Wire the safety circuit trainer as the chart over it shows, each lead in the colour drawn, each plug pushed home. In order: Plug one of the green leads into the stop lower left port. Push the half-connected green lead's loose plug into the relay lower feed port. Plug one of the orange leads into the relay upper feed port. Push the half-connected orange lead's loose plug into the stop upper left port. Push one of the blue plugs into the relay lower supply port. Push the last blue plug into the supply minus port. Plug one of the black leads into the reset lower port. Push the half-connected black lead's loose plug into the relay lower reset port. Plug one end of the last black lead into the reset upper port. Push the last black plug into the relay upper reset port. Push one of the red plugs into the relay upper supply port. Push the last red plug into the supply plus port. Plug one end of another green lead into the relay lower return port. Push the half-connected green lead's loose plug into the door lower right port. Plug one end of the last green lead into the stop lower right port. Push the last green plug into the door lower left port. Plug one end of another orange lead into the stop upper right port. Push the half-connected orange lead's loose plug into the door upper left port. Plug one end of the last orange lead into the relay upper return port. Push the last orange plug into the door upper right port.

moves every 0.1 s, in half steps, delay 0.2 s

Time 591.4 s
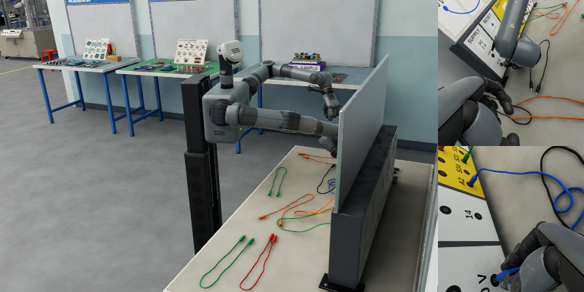C523 R650713662586515452456571445000t516536623i524556626m506542622r486543557e565645656 L633680753500600500476500597014t517475608i526432609m506456575r487459566e562626834

R526500482
R523502484
hold
hold
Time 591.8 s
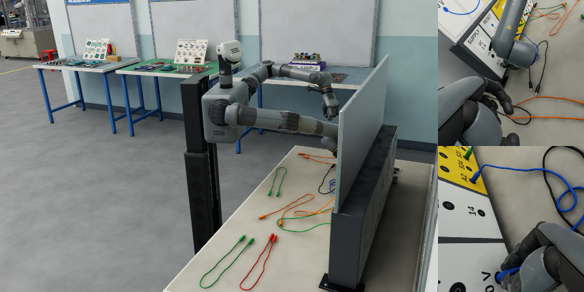C523 R652713661586516452457571445000t516536623i524556626m506542622r486543557e565646657 L632680754500600500476500597014t517475608i526432609m506456575r487459566e562626834

hold
R516500488t505527488i498482493m500494495
R511500491t503511496i500494497m500509501r500499504
R505500493t501492501i501512500m500522503r500499505
R498502497t501483502i501514499m500525504r500497507
R487502503t501481501i501514498m500522502r500498508
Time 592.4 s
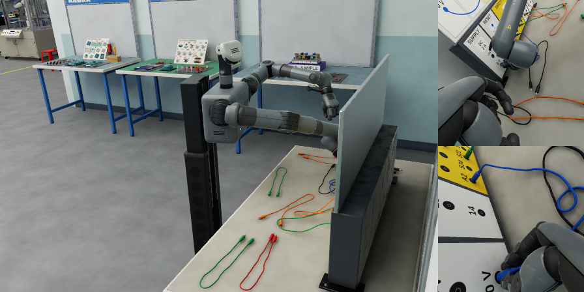C523 R652713661587515452457571445000t516537622i524558627m506544621r487542558e565646657 L633680754500600500476500597014t517475608i526432609m506456575r487459566e562626834

R473498514t500488500m500515500r500499507 L499502496500498500500
R456494525t500496500i500503499m500507500r500500503 L499508480500484500500
R442488530t500501500m500503500 L500518459500468500500
R437472524503500500500t500501500r500500499 L501534433502452499500
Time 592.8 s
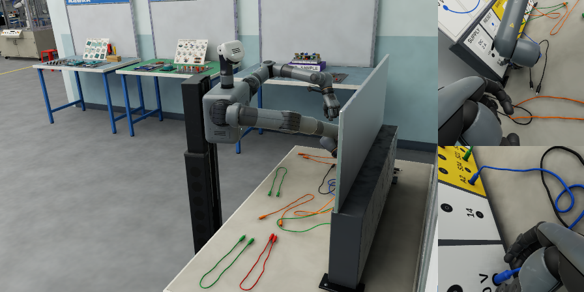C523 R649713662587515452457571445035t517520624i526572625m506571624r487540567e565645655 L634680753500600500476500597014t517475608i526432609m506456575r487459566e562626834

R432454508503498500500m500499500 L500550416502440499500
R430442476506496501500 L498564404500436497500
R430440444510492500500 L499574406500436497500
R429438421513490500500 L497586410498438497500
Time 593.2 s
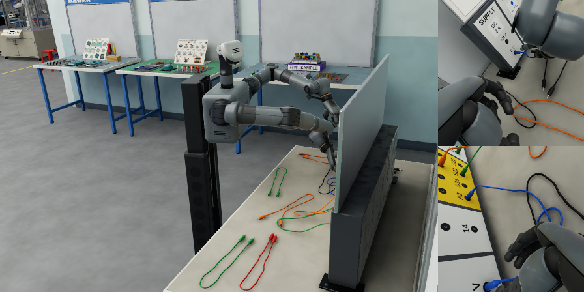C523 R638709667587516453457572445037t517520624i526573625m506574624r487540567e564637648 L634686743499600501451499587014t517475608i526432609m506456575r487459566e567631832

R429440414511490501500 L499592419499442496500
R427440415510490500500 L498594427500450497500e540598425
R428440416510490500500 L498586440500458497500e528582426
R427440415511490501500 L497562461500470497500e516556446
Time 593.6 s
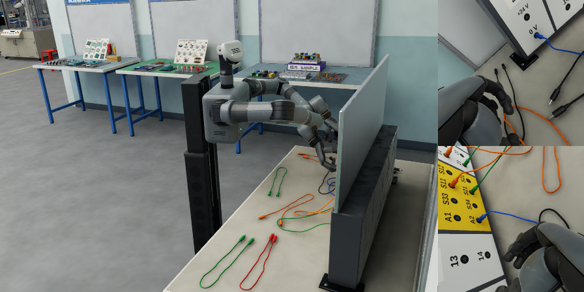C523 R621695653590520462461576448036t517520623i526573625m506573624r487540567e552623626 L634705722499600500414499552014t517475608i526432609m506456575r487459566e579652820

R428440416511490501500 L497534480500484497500
R438450432508492501500 L499512493
R456464451506494501500
R479480473503496500500
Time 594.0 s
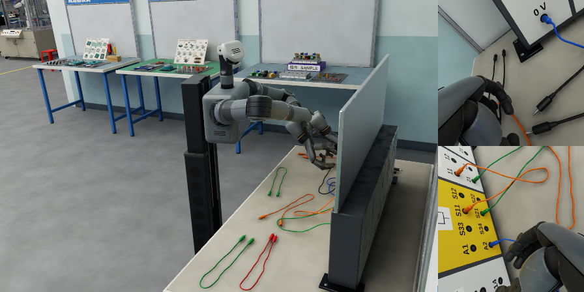C523 R608684638593523470465580452036t517520623i526573625m506573624r487540567e525612606 L634717713500600500405500532014t517475608i526432609m506456575r487459566e583664808

R495494491
hold
R500500500
L497502500500498500500
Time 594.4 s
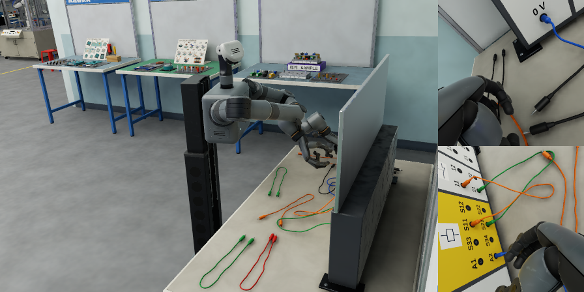C523 R599678629594524475467582454036t517520623i526573625m506573624r487540567e510610601 L633718713500600500405500531014t517475608i526432609m506456575r487459566e583665808

L488522489500494500500
L483544478500492500500
L485550481500494500500
L493542491500496500500
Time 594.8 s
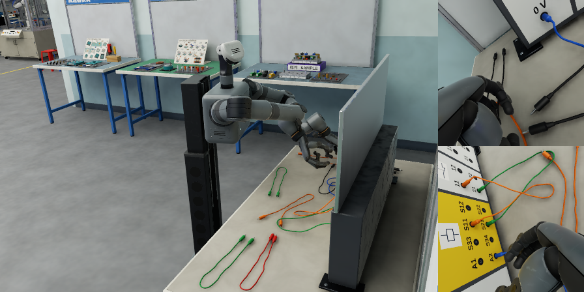C523 R599678629594524475466582453036t517520623i526573625m506573624r487540567e510610601 L633720712500600500404500529014t517475608i526432609m506456575r487459566e583666807

L496524498
L498510501
Li500500501
hold
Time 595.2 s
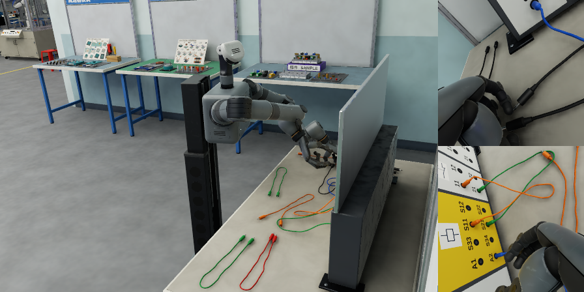C523 R600678629594524475466582453036t517520623i526573625m506573624r487540567e510610601 L631728709500600500403500526014t517475607i526432608m506456575r487459566e582671804

Lt500499501i500501501
Lt500496501i500504501
hold
Lt500496500i500504500
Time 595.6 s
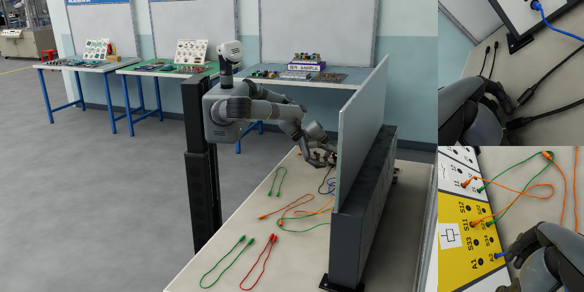C523 R599678629594524475466582453036t517520623i526573625m506573624r487540567e510610601 L631728709500600499403500526013t517475607i526433608m506456575r487459566e582671804

Li500505500
hold
Lt500498501i500504501
Lt500498501i500504501
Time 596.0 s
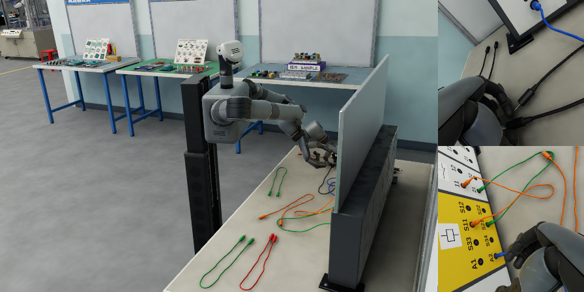C523 R599678629594524475466582453036t517520623i526573625m506573624r487540567e510610601 L631728709500600499403500526007t517471607i525437608m506456575r487459566e582671804

Lt500498501i500504501
Lt500497500i500504500
Lt500501500i500501500
Lt501497499i500503498m500500498r500500499
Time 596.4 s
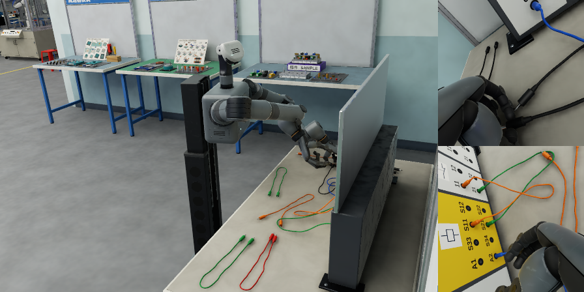C523 R599678629594524475467582453036t517520623i526573625m506573624r487540567e510610601 L631728709500600499403500526003t517469607i525443609m506456575r487459566e582671804

Lt501494498i500506497m500500497r500500497
Lt501492497i499507496
R501500502 Lt501492498i500507497m500500497r500500497
R502502516502498499500e512492506 L500498503t501492498i499507497m500500497r500500497
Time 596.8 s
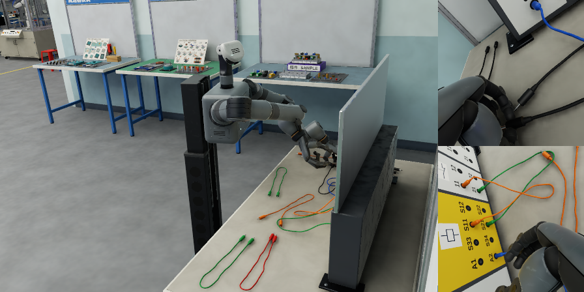C523 R599678629594524475466582453036t517520623i526573625m506573624r487540567e510610601 L631728709500600499403500526001t518468606i525444608m506456573r487459565e582671804

R503506536504496499500 L500484503m500500497
R503508562504492499500 L500460497500510500500t501492497i499508496m500500497r500500497
R502510580506488498500 L498438491500522500500
R501510588508486497500 L493420485500538500500t502491497i499509496m500500497r500499497e515448519
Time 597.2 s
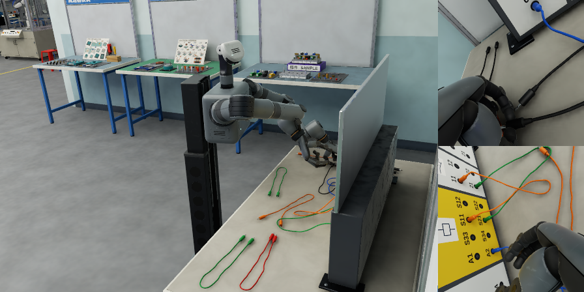C523 R600679634594524477468583454036t517520623i526573625m506573624r487540567e513609602 L631726709500600500404500526000t517467607i525444608m506456569r487459561e582671804

R503510590508486497500 L491412479500552500500e516436520
R503512590506486498500 L490414475497560500500m500500497r500499498
R502512593506486498500e565504537 L490422472496566501500
R503514590508486497500e562506540 L490436475492566499500
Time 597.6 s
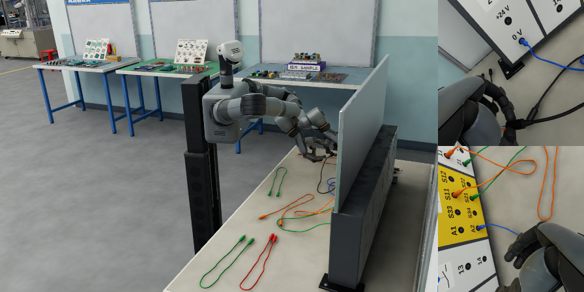C523 R601681653597522487474586455036t517520623i526573625m506573624r487540567e524610607 L629709706501600500416501555000t516467607i525445609m506456566r487458558e585661807

R503512590508486497500e560510544 L490446475488564497500t503491496m500499499r500499499
R503512590508486497500 L490458477482562497500
R503512590506486498500 L489472480474560500500
R503510587506486498500 L493484482468554502500
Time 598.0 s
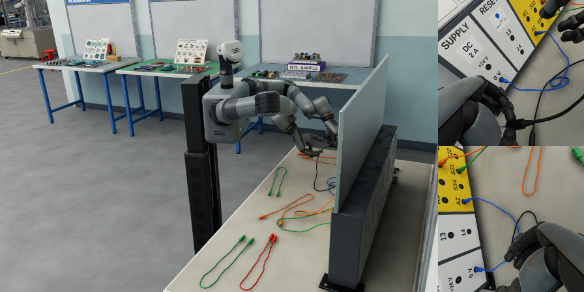C523 R602683673598520498481588457036t517520623i526573625m506573624r487540567e538611615 L627696700501600493451507587000t516467607i525445609m506456564r486458557e586651810

R508512583506486498500 L496492485464548506500
R521518565505490496500e539516543 L498496488467538506500
R535522541503494498500 L498498491475526504500
R539520520 L498500494487514503500
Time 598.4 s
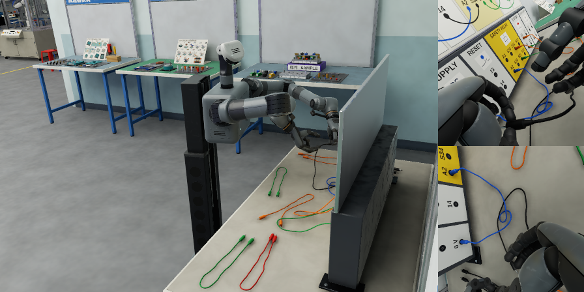C523 R603685690598519507486590459036t517520623i526573625m506573624r487540567e550615625 L625693696495596474483525595000t516467607i525445609m506455564r486457556e585649812

R531516506
R517508502
R506502501
R500500500
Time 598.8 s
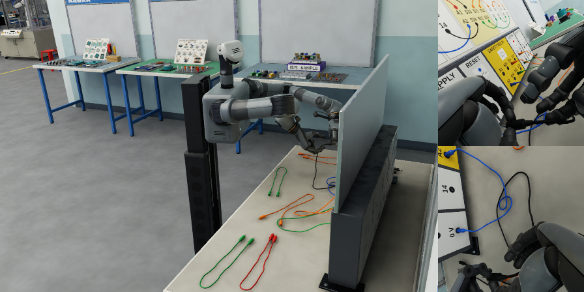C523 R611690696598518510488591460036t517520623i526573625m506573624r487540567e554619631 L625692695489593464495535593000t516467607i525445609m506455564r486457556e585654811

hold
hold
hold
R514506502499504496500t500505500i500495500m500495500
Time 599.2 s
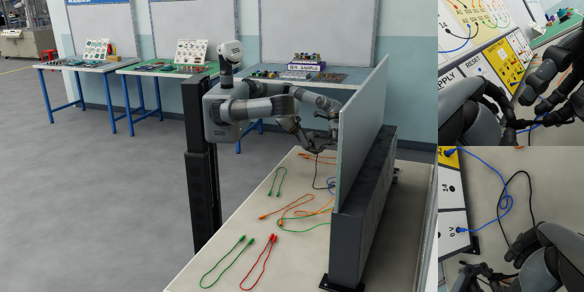C523 R611690696598517510488591460036t517520623i526573625m506573624r487540567e554619631 L625692695489593464494535593000t516467607i525445609m506455564r486457556e585654811

R529512505498510494500
R538514506497512492500i500495500m500495500
R535514505497510492500t500501500i500499500m500499500
R521508504498506494500t500504499i500498499m500498499r500501499
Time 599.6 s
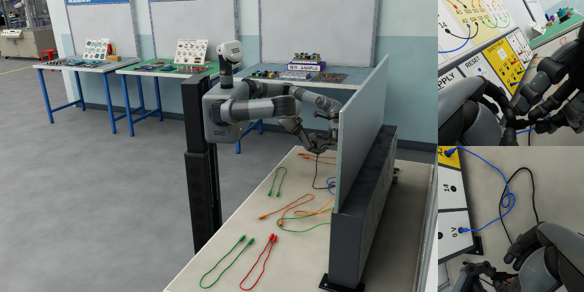C523 R615691696599515505489591459028t517524623i525569625m506569625r487540567e556621633 L625692695489593464494535593000t516467607i525445609m506455564r486457556e585654811

R507502499t500501500i500499500m500498500
Rt500502500i500499500m500499500
Rt500507498i500497499m500497499r500500498
Rt500501500i500499500m500500501r500500501
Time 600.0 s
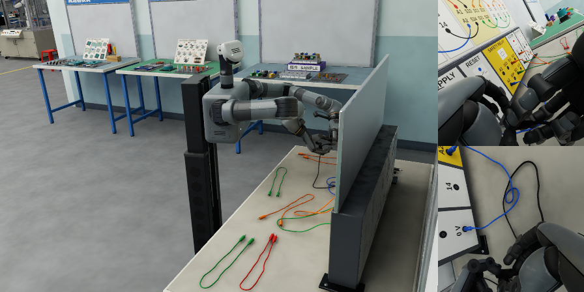C523 R619693696599511501490590458023t517527623i525567624m506567624r487541566e559624637 L625693695489593464494535593000t516467607i525445609m506455564r486457556e585654811

Rt500502500i500499500m500499500r500500501
Rt500499502i500500501m500498501
Rt500502501i500497501m500495500
Rt500503500i500496500m500495500
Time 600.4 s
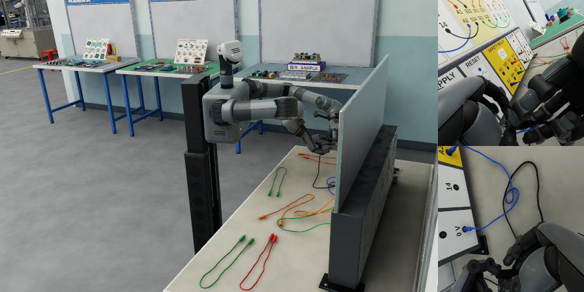C523 R619693696599511502490590458020t517529623i525565624m506566625r487541567e559624637 L625693695489593464494535593000t516467607i525445609m506455564r486457556e585654811

Rt500506500i499494500m500495500
Ri499494500m500495500
Rt500504500i500495500m500495500
Rt500499500i500496500m500494500
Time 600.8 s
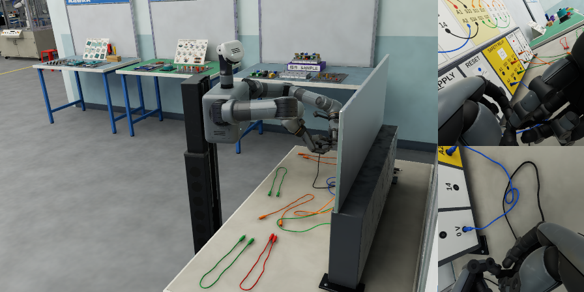C523 R619693696599511502490590458011t517533624i525560625m506560625r487541567e559624637 L625693695489593464494535593000t516467607i525445609m506455564r486457556e585654811

Ri500499499m500494499
Rm500494499 Lt504491496
Rm500495500
Rm500495500
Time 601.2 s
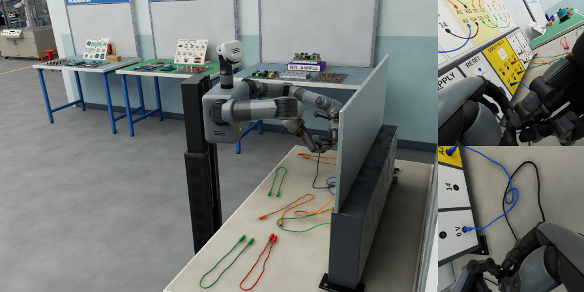C523 R619693696599511502490590458007t517532624i525559625m506553625r487541567e559624637 L625692695489593464494535593000t516467607i525445609m506455564r486457556e585654811

Rt501510497i500496499m500497498
Rt502519494i499491497m500493495r500500497
Rt503526491i499488496m500490494
Rm500492495r500500497
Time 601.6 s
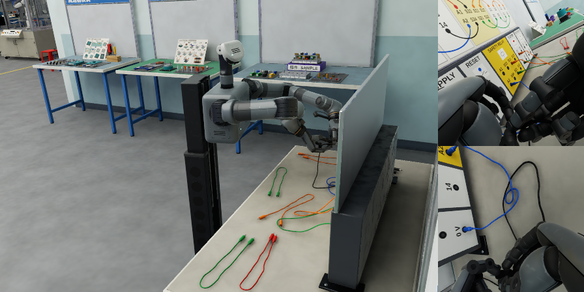C523 R619693696599511502490590458005t517533624i525558624m506550625r487541567e559624637 L625692695489593464494535593000t517467607i525445609m506455564r486457556e585654811

Rt503523491r500500497
Rt503523491i499486495m500493496r500500497
Rt503524490r500500497
Ri499485494r500500497
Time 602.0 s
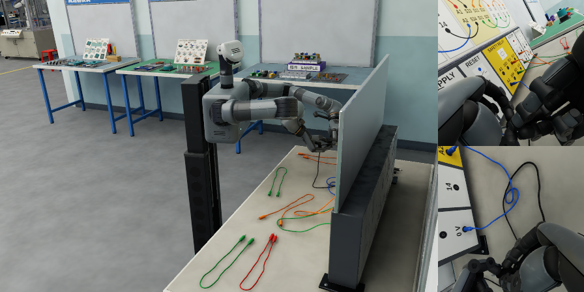C523 R619693696599511502491590458000t517537623i525559625m506546622r487541562e559624637 L625693695489593464494535593000t517467608i525445609m506455564r486457556e585654811

Rt504526489i499484494m500492495 Lt502494498i500506497
Rt504527488i499483494r500501497 Lt501499499i500501499
Rm500491495 Lt500501500i500499500
Rt504528487i499482493 Lt500501500i500499500
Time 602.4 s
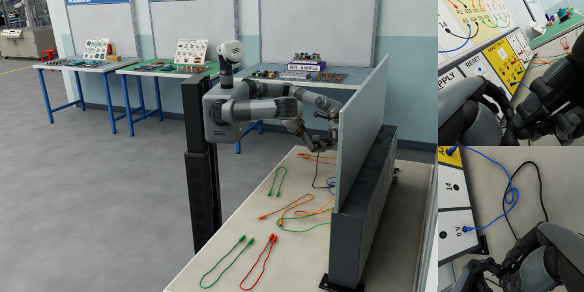C523 R619693696599511501490590458000t516537623i525559625m506546622r487541559e559624637 L625693695489593464494535593001t517467608i525445609m506455564r486457556e585654811

Rm500490495r500501499 Lt500501500i500498500
Rt504529486i498481492m500490494 Lt500502500i500497500
Rt505529486i498480492 Lt500506500i501491500m500501503r500501502
Rt505530486 Lt500509499i501490500m500500506r500502506
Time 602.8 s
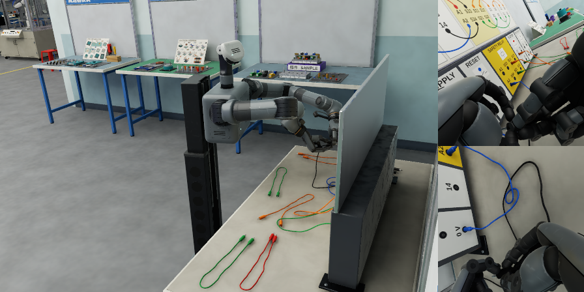C523 R619693696599511501490590458000t516538623i525560625m506545622r487542557e559624637 L625693695489593464494535593004t517470608i525443609m506455564r486457556e585654811

Rm500490494 Lm500500506r500502508
Lt500503500m500500506
Lm500500505r500500504
L503496500m500501504r500500503
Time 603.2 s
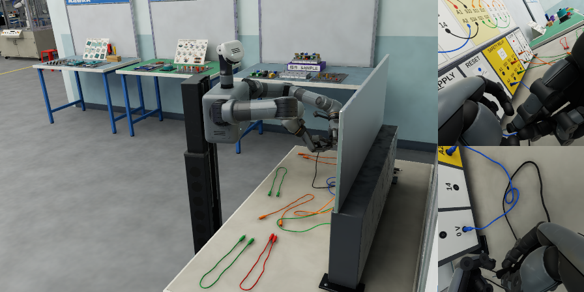C523 R619693696599511502490590458000t516539623i525560626m506545622r486543557e559624637 L625692695489593464494535593016t517478607i526433609m506456569r487459562e585654811

L510490503t500499500
L520478512m500500501
R499500498 L525472528504500499500t500498500
R499502493498502501500 L523472561512500496500
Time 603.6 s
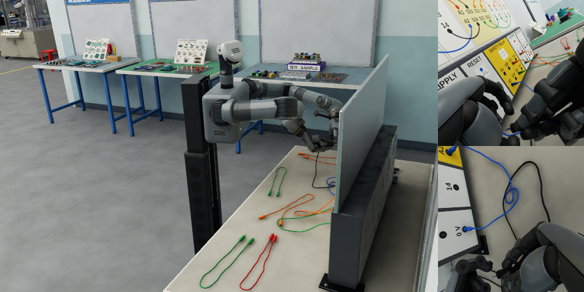C523 R619693696599511502490590458000t516539623i525560626m506545622r486543557e559624637 L626691695489593464494535593016t517477608i526433609m506457574r487460567e585653810

R500504477497506502500 L514476591518500496500
R501510443492512506500 L509480611519500495500
R501518415487516510500e482494468 L505482616521502494500
R502522393484520512500e479494463 L505482616523502494500
